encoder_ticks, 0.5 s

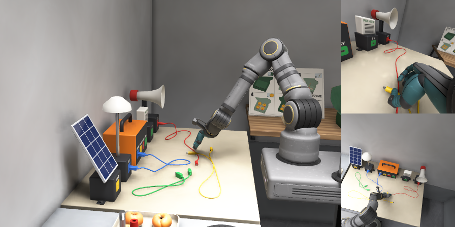R joints 68 39 47 131 53 -50 -1, 439 -217 32, 50 0 -86, 1 -100 1, 12, tips 14 22 91, 14 57 92, 5 36 63. Torso joints 527. Base. Camera 320 1362 579, 13 -96 -25, -99 -14 1
2826,2493,2585,3544,2654,1480,2035,12,14,22,91,14,57,92,5,36,63,527,0,0,2048

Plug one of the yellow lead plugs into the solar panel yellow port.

2744,2543,2540,3447,2802,1480,1845,14,14,21,91,14,57,92,5,36,63,528,0,0,2048
